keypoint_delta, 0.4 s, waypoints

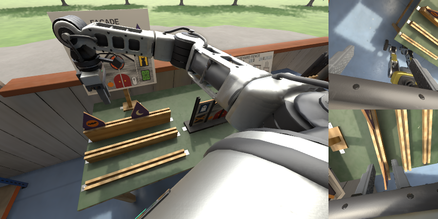R -221 277 320, 0 100 -1, 31 -1 -95, 33. L -481 -10 11, 0 100 0, 80 0 60, 110. Base. Head -37 47. Camera 549, 0 73 68, 100 0 0

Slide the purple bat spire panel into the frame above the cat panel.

R381524479498500500498501500 L500500500500500500500500500 B500500500
